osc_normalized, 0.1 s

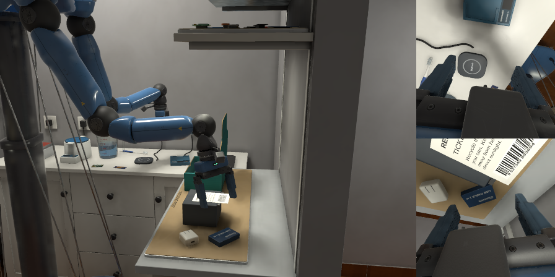R 609 -386 116, 19 -20 -96, 88 48 8, 93. L 375 503 114, 0 0 -100, 0 -100 0, 94. Base. Camera 522 -1387 562, 5 97 -25, 100 -6 0

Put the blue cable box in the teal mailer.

[0.003, -0.076, -0.047, -0.039, 0.021, 0.049, -0.99, 0.000, 0.000, 0.000, 0.000, 0.000, 0.000, -1.00, 0.000, 0.000, 0.000]
